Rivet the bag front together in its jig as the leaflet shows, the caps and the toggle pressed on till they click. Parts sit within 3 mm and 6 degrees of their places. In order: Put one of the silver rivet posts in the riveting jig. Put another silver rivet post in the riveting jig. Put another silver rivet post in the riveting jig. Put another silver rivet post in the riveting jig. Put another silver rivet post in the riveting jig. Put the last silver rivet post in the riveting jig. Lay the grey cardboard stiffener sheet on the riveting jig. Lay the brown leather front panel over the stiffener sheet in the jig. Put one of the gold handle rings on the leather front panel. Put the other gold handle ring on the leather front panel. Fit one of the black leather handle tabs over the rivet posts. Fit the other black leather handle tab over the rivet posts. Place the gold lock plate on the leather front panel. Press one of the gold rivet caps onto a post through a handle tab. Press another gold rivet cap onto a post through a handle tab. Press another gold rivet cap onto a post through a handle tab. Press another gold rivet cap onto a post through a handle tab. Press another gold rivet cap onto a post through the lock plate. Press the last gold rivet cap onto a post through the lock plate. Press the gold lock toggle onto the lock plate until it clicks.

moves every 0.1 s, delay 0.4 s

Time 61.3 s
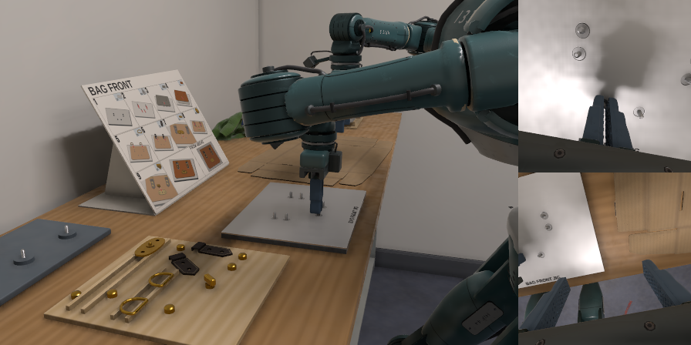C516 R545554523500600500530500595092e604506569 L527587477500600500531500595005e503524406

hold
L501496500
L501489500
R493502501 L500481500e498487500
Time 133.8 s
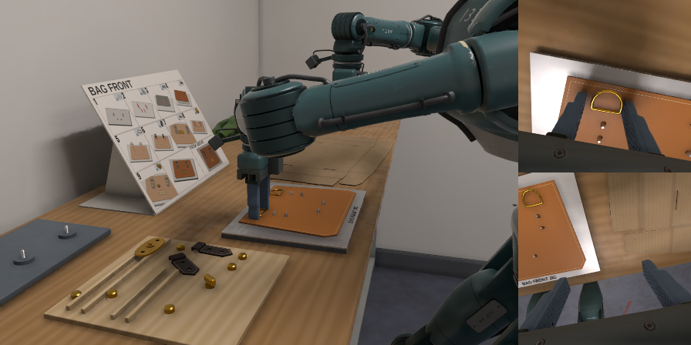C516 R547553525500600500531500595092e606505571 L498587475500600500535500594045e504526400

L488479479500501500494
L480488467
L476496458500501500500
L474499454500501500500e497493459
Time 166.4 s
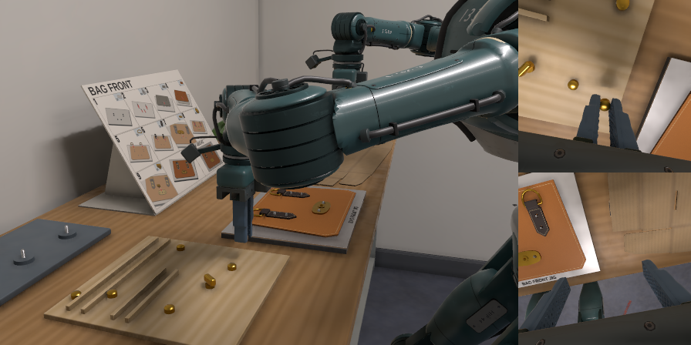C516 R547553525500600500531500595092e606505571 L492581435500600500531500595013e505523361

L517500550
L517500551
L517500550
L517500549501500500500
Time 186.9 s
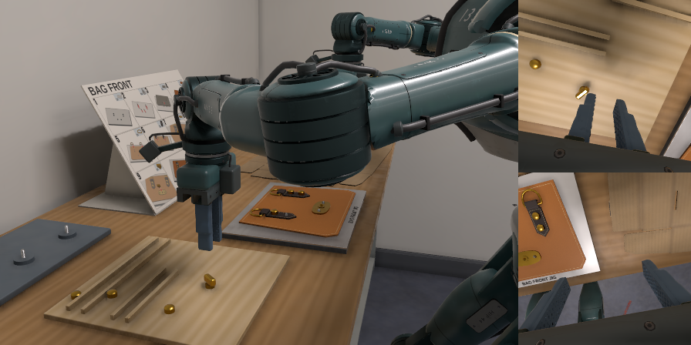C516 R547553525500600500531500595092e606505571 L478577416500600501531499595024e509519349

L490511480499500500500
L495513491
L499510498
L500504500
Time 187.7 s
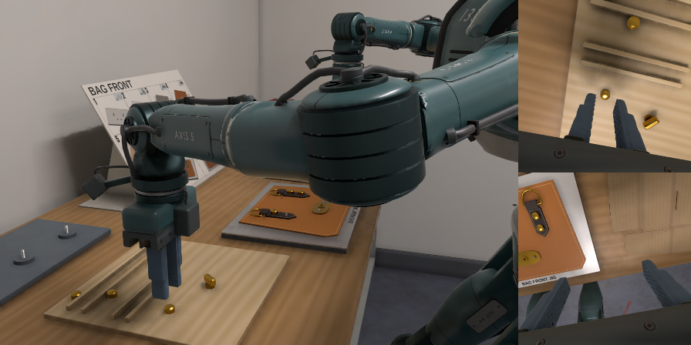C516 R547553525500600500531500595092e606505571 L467583394500600500531500595024e517519337

L501515501
L501512500
L500509500
L500507500
L500504500
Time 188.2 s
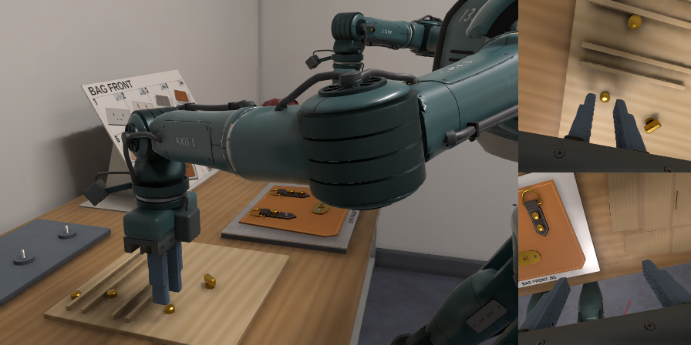C516 R547553525500600500531500595092e606505571 L467585394500600500531500595024e517520337

hold
hold
L500500500500500500476
hold
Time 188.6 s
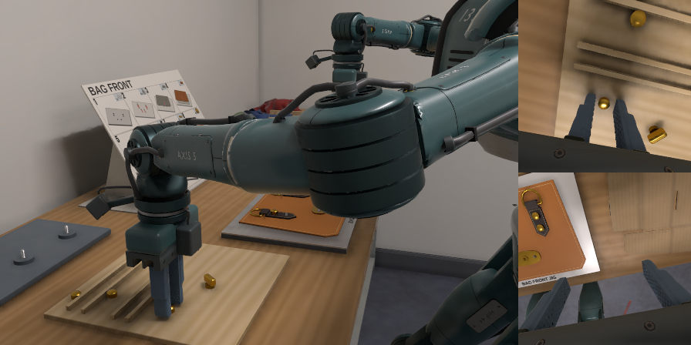C516 R547553525500600500531500595092e606505571 L468590394500600500531500595024e517522338

hold
hold
hold
hold
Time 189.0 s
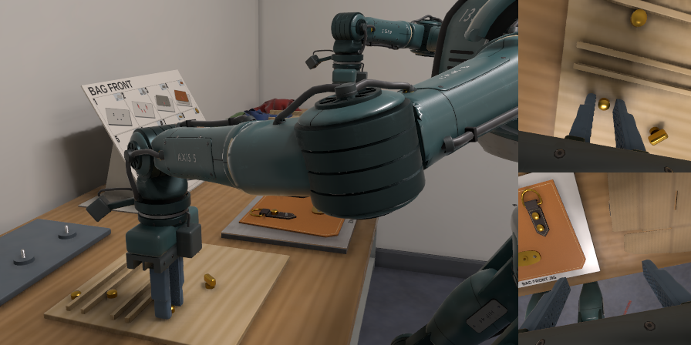C516 R547553525500600500531500595092e606505571 L468590394500600500531500595019e517522338

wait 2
L500492500e499493499
L500484501
L502475505
L507472512
L515479526
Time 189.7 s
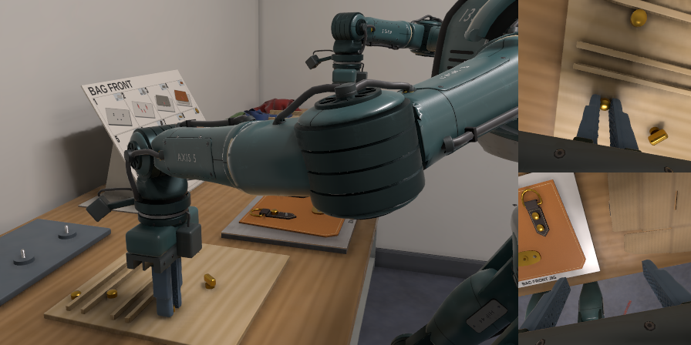C516 R547553525500600500531500595092e606505571 L468590394500600500531500595013e517522338

L522490540
L526498547
L526500548
L526500547e485502527
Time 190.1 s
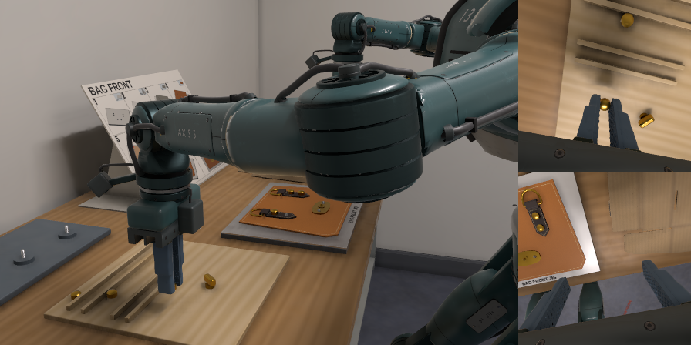C516 R547553525500600500531500595092e606505571 L469581396500600500531500595013e516518338

L526500547
L526500548
L527501547
L526500547501500500500
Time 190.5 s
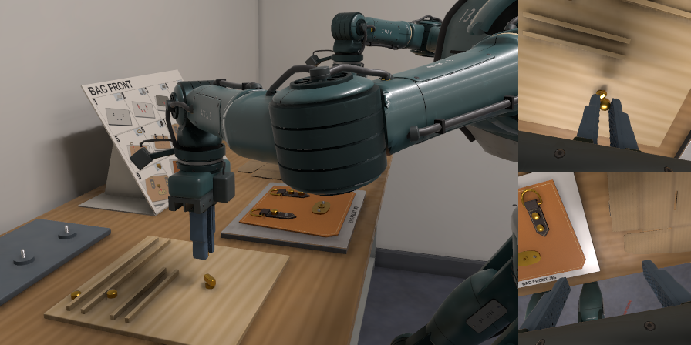C516 R547553525500600500531500595092e606505571 L479578414500600500531500595013e511520346

L526500547
L526500548
L526500547e494501545
L525500544
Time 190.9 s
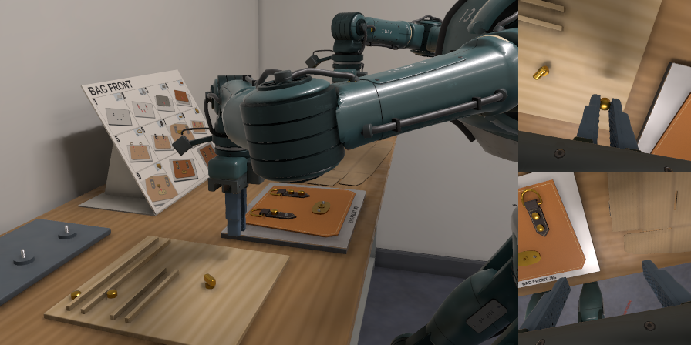C516 R547553525500600500531500595092e606505571 L491578434500600499531501595013e505522360

L523500541
L520503535
L516506529
L510510518
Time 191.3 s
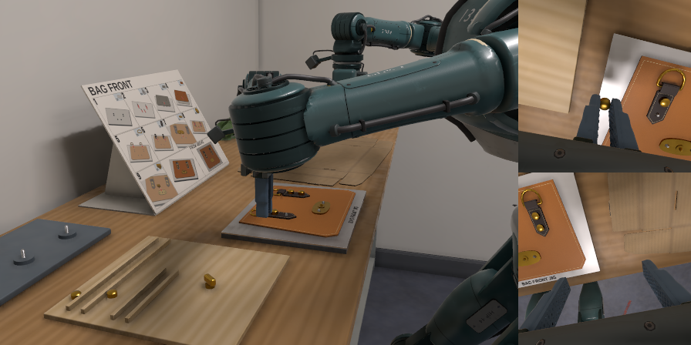C516 R547554525500600500531500595092e606505571 L502578454500600500531500595013e502524379

L504512508
L501509502
hold
hold
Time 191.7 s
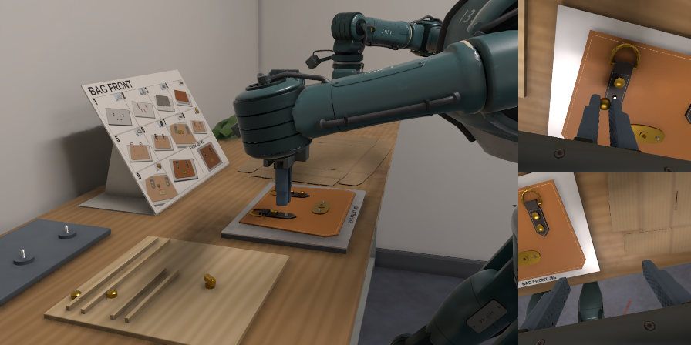C516 R547553525500600500531500595092e606506571 L511579469500600500531500595013e502525394

hold
L500503499
L500506499
L500508500
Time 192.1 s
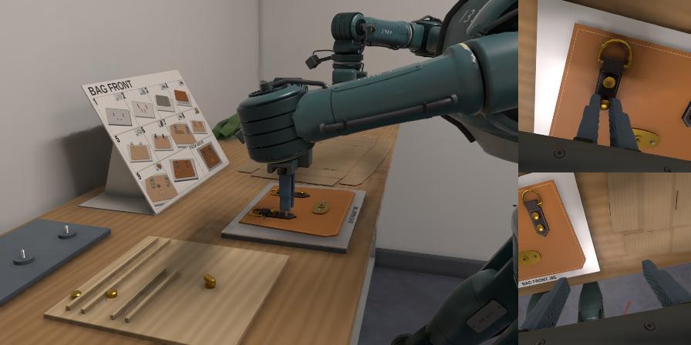C516 R547553525500600500531500595092e606506571 L512583471500600500531500595013e503527396

L500507500
L500507500
L500506500
hold
L500505500
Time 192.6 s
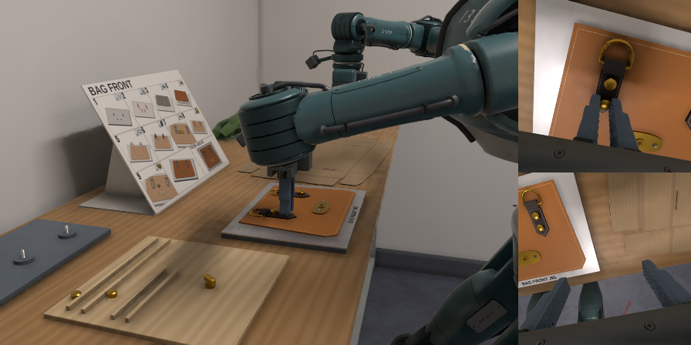C516 R547553525500600500531500595092e606506571 L512585471500600500531500595013e503528396

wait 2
L500503499
L500501499500500500514
L500501499500500500507
L500500500
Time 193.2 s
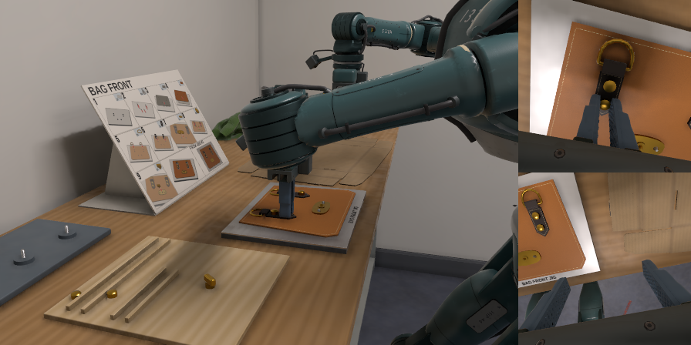C516 R547553525500600500531500595092e606506571 L512586471500600500531500595013e504529396

hold
L500499500
L500493500
L499486499
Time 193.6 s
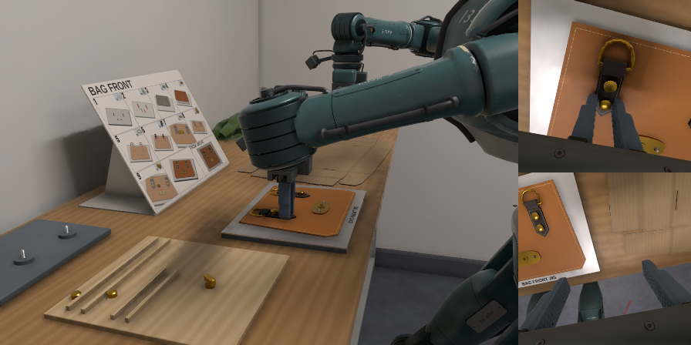C516 R547554525500600500531500595092e606506571 L512586471500600501531499595020e504529396

L493480493
L485479485500500500504
L474485473e495488473
L467494464e496489465
L462500459
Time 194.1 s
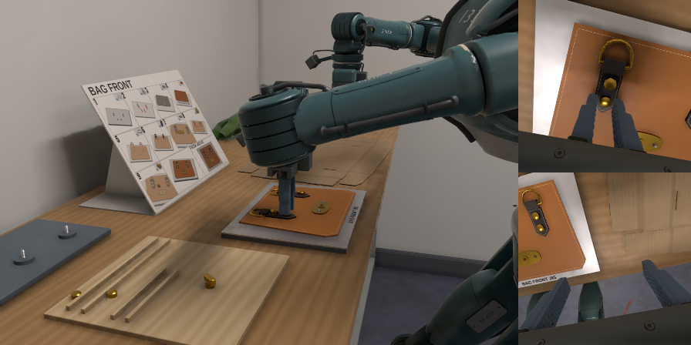C516 R547553525500600500531500595092e606506571 L512583471500600500531500595020e503528396

L462501459
L462500459
L462500460499500500500
L461500460
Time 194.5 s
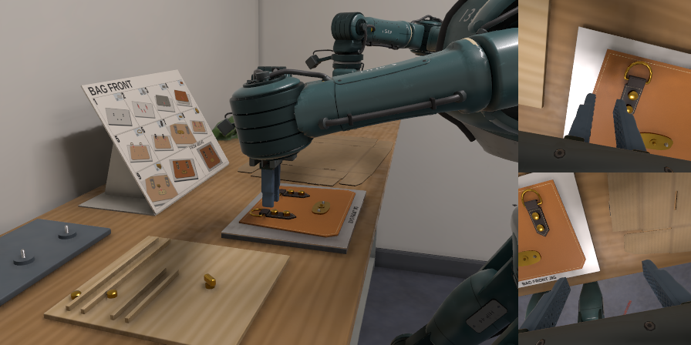C516 R547553525500600500531500595092e606505571 L502577461500600501531500595024e501523385

L462500460
L462500459
L463501460e505492480
L462500460e504494485
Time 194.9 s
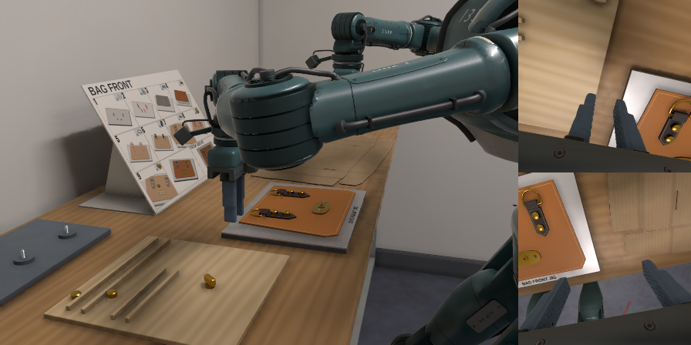C516 R547553525500600500531500595092e606505571 L485577444500600500532500595024e502522370

L462500460e503496489
L465501461e502497492
L466501463500500500500
L471503469
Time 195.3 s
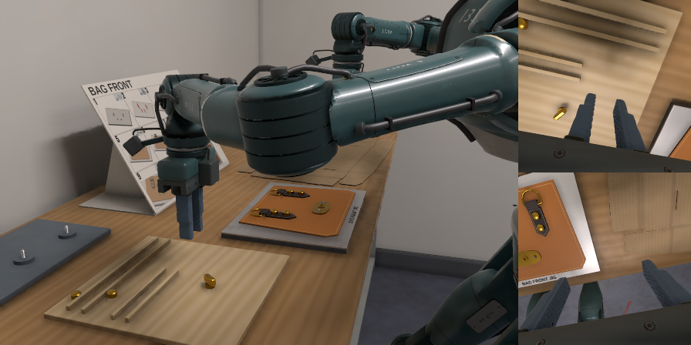C516 R547553525500600500531500595092e606505571 L469578427500600500532500595024e505520360

L478507476
L487511486
L494513494
L498510499
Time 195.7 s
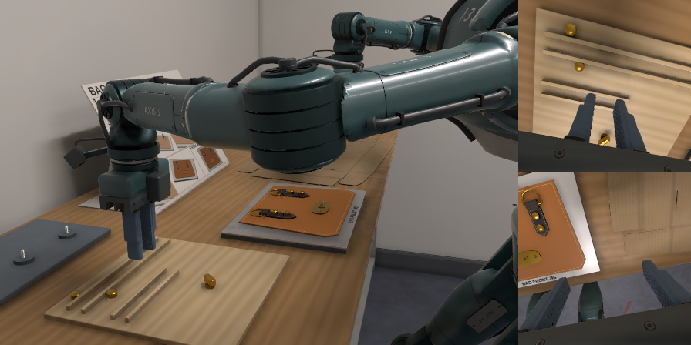C516 R547553525500600500531500595092e606505571 L453578410500600500532500595024e506518356

hold
hold
hold
hold
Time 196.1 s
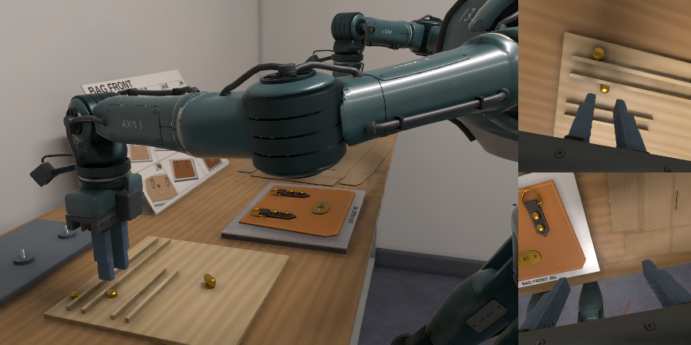C516 R547553525500600500531500595092e606505571 L447582404500600500532500595024e506520357

L500506500
L500513500
L500515500
L500512500
L500508500
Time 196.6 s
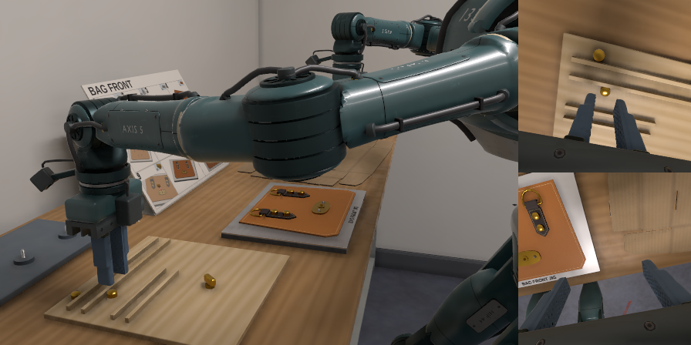C516 R547553525500600500531500595092e606505571 L447583404500600500532500595024e506520357

L500507500500501500500
hold
hold
hold
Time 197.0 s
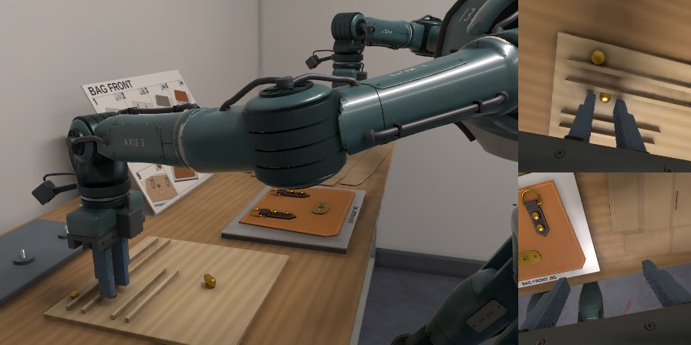C516 R547553525500600500531500595092e606505571 L446588404500600500532500595024e506523358

L500500500500500500476
hold
hold
hold
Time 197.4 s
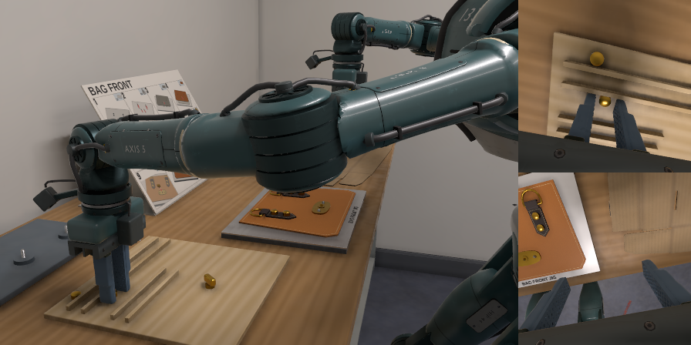C516 R547553525500600500531500595092e606505571 L447590404500600500532500595024e506524358

hold
hold
hold
hold
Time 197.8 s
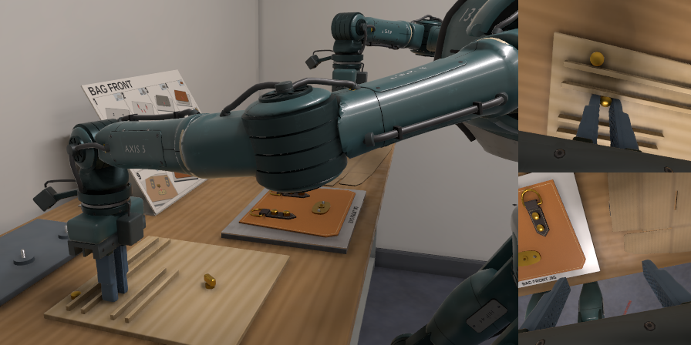C516 R547553525500600500531500595092e606505571 L446590404500600500532500595013e506524358

L500492500
L501483501500499500500
L505474505500497500500
L512471511500495500500e499485494
L523479524500493500500
L534491535500491500500
L539498540500490500500
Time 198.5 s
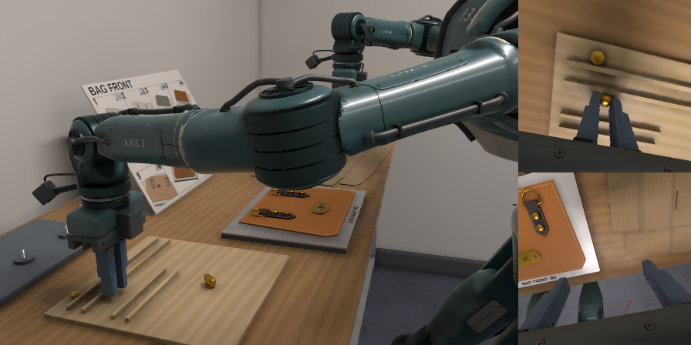C516 R547553525500600500531500595092e606505571 L447586404500600500532500595013e506522358

L541500541500489499500
L541501541500489499500
L541501541500489500500
L541500541500490500500e495504519
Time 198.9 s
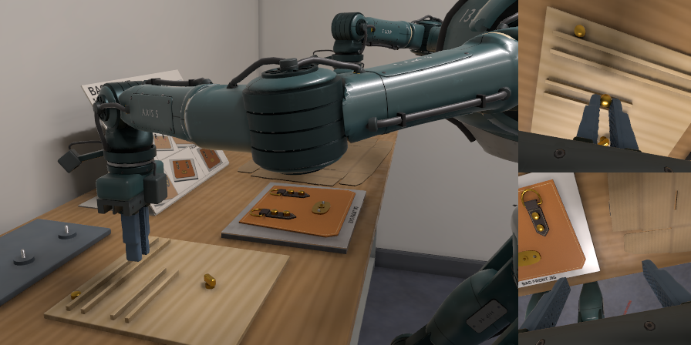C516 R547553525500600500531500595092e606505571 L456578413499600500522500597013e506519356

L540500541501490500500e494502523
L540500541501489500500
L540500541500489500500
L541500541500489500500
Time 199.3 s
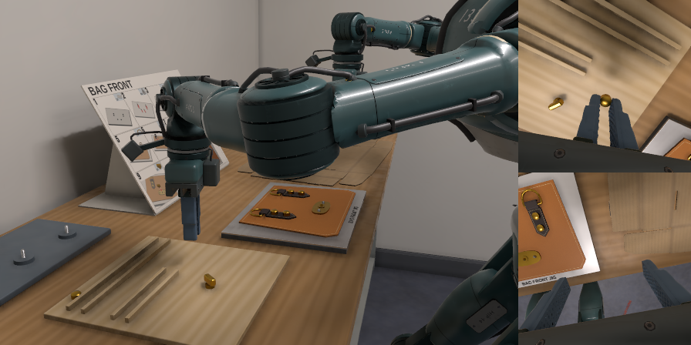C516 R547553525500600500531500595092e606505571 L474578430500600500507500600013e504521361

L541500541500489500500
L541500541501489499500
L540500540501490499500e502504541
L540500541501490500500
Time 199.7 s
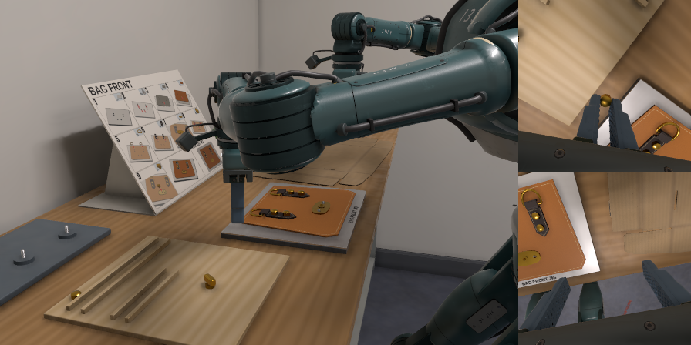C516 R547553525500600500531500595092e606505571 L491578447499600500491500600013e502523373

L540499541500489500500
L539500539500490500500
L537501537500490500500
L532503531501492500500
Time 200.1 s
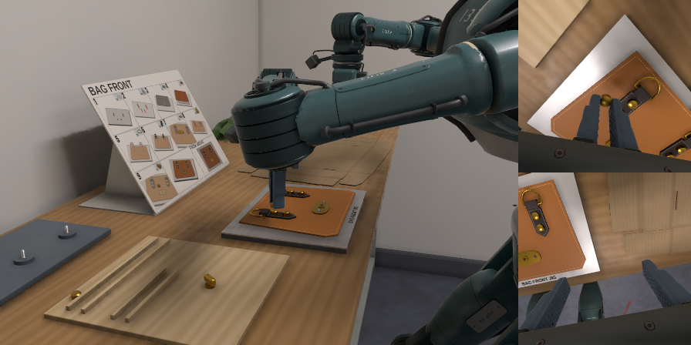C516 R547553525500600500531500595092e606505571 L509578464500600500476500597013e502526389

L526505526501493500500
L516510516
L509513508500498500500
L503509502e501501502
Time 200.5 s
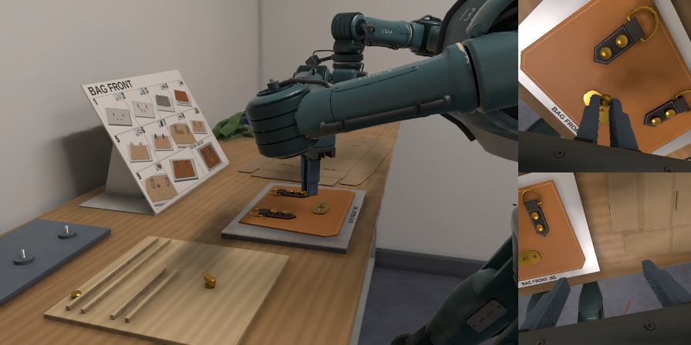C516 R547554525500600500531500595092e606505571 L525578481500600500461500592013e507528408

hold
L499500500
hold
hold
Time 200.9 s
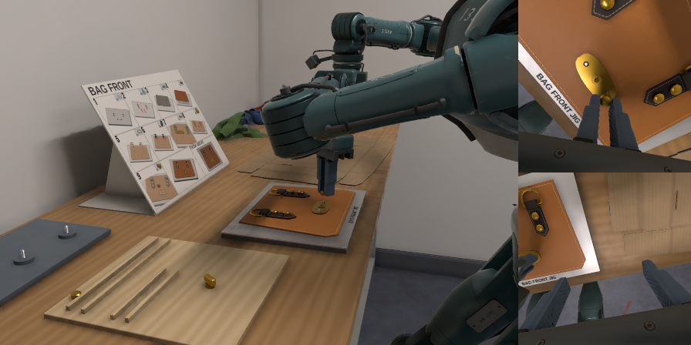C516 R547553525500600500531500595092e606505571 L533582488500600500455500589013e511531416

L499503501
L498506501
L498507501
L499506500
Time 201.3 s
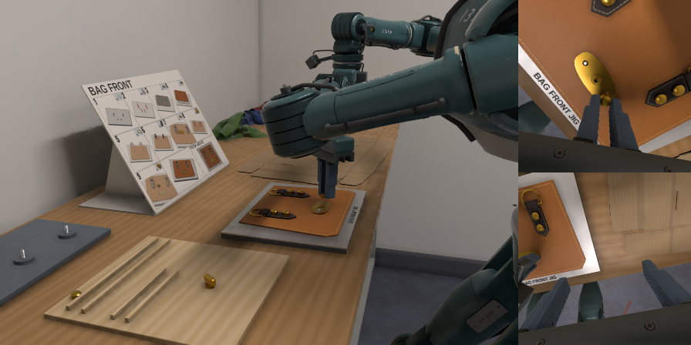C516 R547553525500600500531500595092e606505571 L533583489500600500455500589013e511531416

L500506499
L500506499
L500505500
L500504500
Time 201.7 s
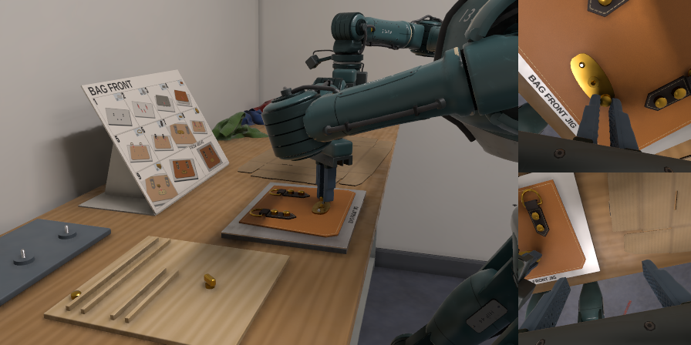C516 R547553525500600500531500595092e606505571 L533585489500600500455500589013e511532417

hold
hold
L500502500
L500501500500500500514
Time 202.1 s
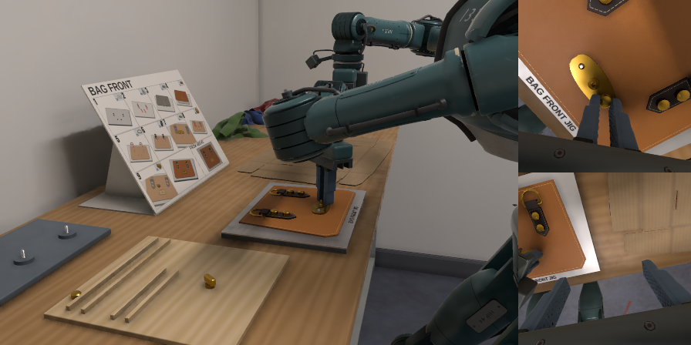C516 R547553525500600500531500595092e606505571 L533586489500600500455500589013e511532416

L500500500500500500507
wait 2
L500499500
L500493500
L499486499
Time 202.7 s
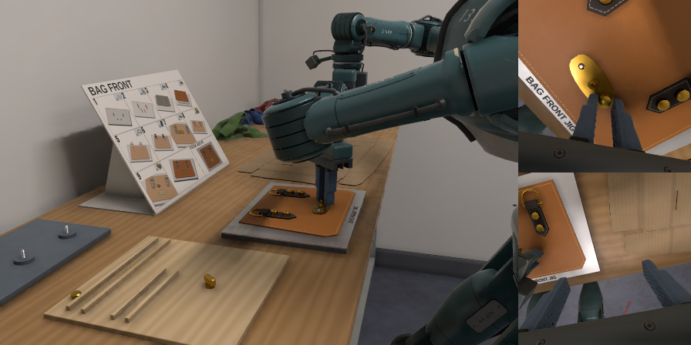C516 R547554525500600500531500595092e606505571 L533586489500600500455500589020e511532416

L492481493500502500500
L483479486500504500504
L471486475500506500500
L462494468500509500500
L457499463500510500500e486492458
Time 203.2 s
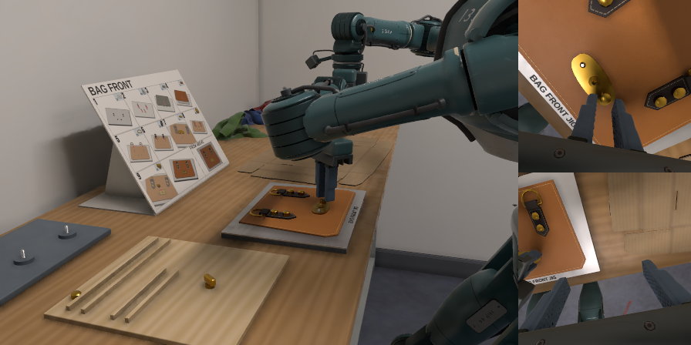C516 R547553525500600500531500595092e606505571 L533583489500600500455500589020e511531416

L458500463500510500500
L457501463499509500500
L456500463499510500500
L457500464500510500500
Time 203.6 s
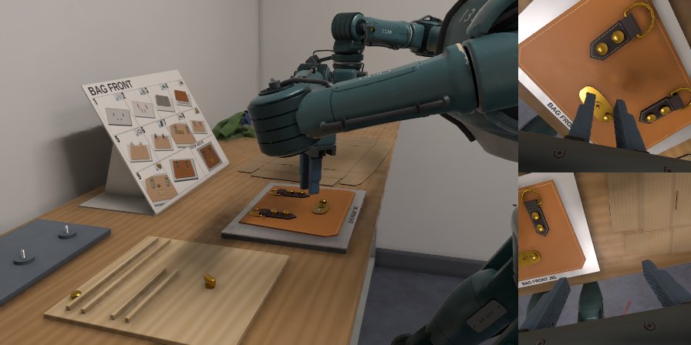C516 R547553525500600500531500595092e606505571 L521577479500600500463500593024e505528405

L457500463500509500500
L457500463499509500500
L457500463499510500500e501492472
L457500463500510500500e501491476
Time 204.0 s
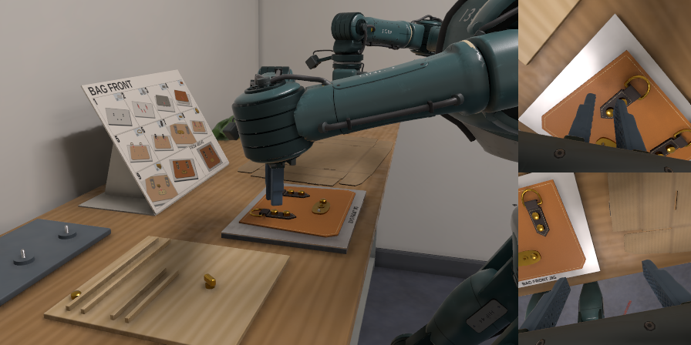C516 R547553525500600500531500595092e606505571 L503577464500600500477500597024e502525388

L458500463500510500500
L458500463500510500500
L458501463500510500500
L458500464500509500500
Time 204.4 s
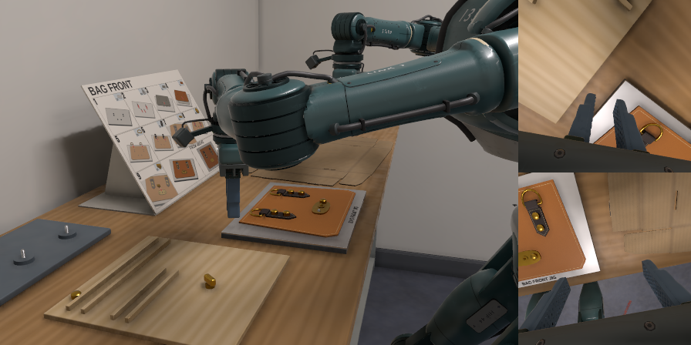C516 R547554525500600500531500595092e606505571 L484577448500600500491500600024e502523375

L457500463499509500500
L457500463499510500500
L457500463500510500500
L459500465500510500500
